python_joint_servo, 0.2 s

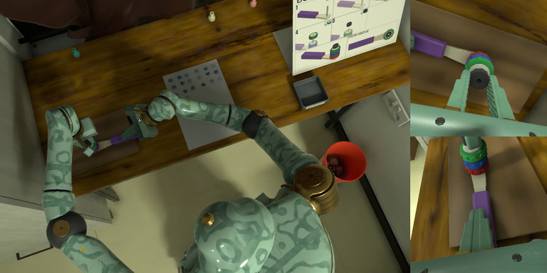R joints 63 14 -51 79 -128 70 -50, 602 52 43, 22 74 -63, 96 -28 0, 0. L joints 103 17 -95 52 -120 106 -11, 649 163 85, -1 1 -100, 21 98 1, 25. Torso joints 250. Base. Camera 167 58 1223, 22 -17 -96, -63 -78 0
right.servo_j([1.105, 0.237, -0.895, 1.373, -2.240, 1.228, -0.880])
right.gripper.move(0.000)
left.servo_j([1.802, 0.290, -1.665, 0.906, -2.086, 1.855, -0.188])
left.gripper.move(0.025)
torso.move(0.250)
base.move(0.000, 0.000, 0.000)

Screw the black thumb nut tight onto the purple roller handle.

right.servo_j([1.105, 0.232, -0.902, 1.356, -2.243, 1.230, -0.884])
left.servo_j([1.819, 0.276, -1.711, 0.884, -2.028, 1.828, -0.658])
left.gripper.move(0.014)
